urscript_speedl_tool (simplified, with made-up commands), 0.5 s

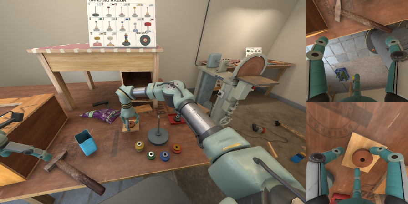R -154 504 492, 0 100 0, -3 0 100, 72, tips 0 -44 147, 38 22 146, -38 22 147. L -400 315 135, 0 100 0, 91 0 42, 142, tips 0 82 147, 71 -41 147, -71 -41 147. Base. Head -25 33. Camera 1300, 0 55 84, 100 0 0

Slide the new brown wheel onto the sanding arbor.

right: speedl(in_tool([0.001, -0.001, 0.004, 0.00, 0.00, 0.00]), a=5)
right: rq_move(166)
right: set_thumb([0.000, 0.012, -0.003])
right: set_index([-0.013, -0.007, -0.003])
right: set_middle([0.014, -0.008, -0.004])
left: speedl(in_tool([0.000, 0.000, 0.000, 0.00, 0.00, 0.00]), a=5)
left: rq_move(0)
left: set_thumb([0.000, 0.000, 0.000])
left: set_index([0.000, 0.000, 0.000])
left: set_middle([0.000, 0.000, 0.000])
set_base([0.000, 0.000, 0.000])
set_head([0.00, 0.00])
